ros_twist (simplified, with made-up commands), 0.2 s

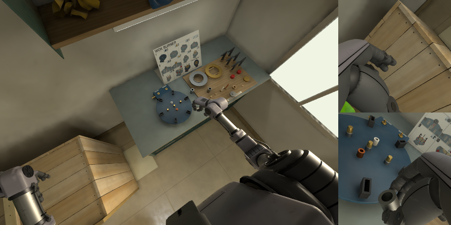R 410 -393 94, -1 8 -100, 99 14 0, 20, tips 15 28 124, 22 64 125, 5 62 125, -12 42 56, -28 40 51. L 410 524 292, -54 21 -81, -84 -13 52, 96, tips 15 12 123, 26 -105 124, 5 -106 125, -16 -106 122, -40 -102 103. Base. Camera 208 -29 943, 31 -19 -93, -53 -85 0

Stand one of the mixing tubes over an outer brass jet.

right_twist: {linear: {x: -0.018, y: 0.095, z: 0.035}, angular: {x: 1.22, y: 0.23, z: 0.28}}
right_gripper: {position: 0.006}
right_thumb: {thumb_x: 0.000, thumb_y: 0.000, thumb_z: 0.000}
right_index: {index_x: 0.000, index_y: 0.000, index_z: 0.000}
right_middle: {middle_x: 0.000, middle_y: 0.000, middle_z: 0.000}
right_ring: {ring_x: 0.000, ring_y: 0.000, ring_z: 0.000}
right_little: {little_x: 0.000, little_y: 0.000, little_z: 0.000}
left_twist: {linear: {x: 0.000, y: 0.000, z: 0.000}, angular: {x: 0.00, y: 0.00, z: 0.00}}
left_gripper: {position: 0.096}
left_thumb: {thumb_x: 0.000, thumb_y: 0.000, thumb_z: 0.000}
left_index: {index_x: 0.000, index_y: 0.000, index_z: 0.000}
left_middle: {middle_x: 0.000, middle_y: 0.000, middle_z: 0.000}
left_ring: {ring_x: 0.000, ring_y: 0.000, ring_z: 0.000}
left_little: {little_x: 0.000, little_y: 0.000, little_z: 0.000}
cmd_vel: {linear: {x: 0.000, y: 0.000}, angular: {z: 0.00}}
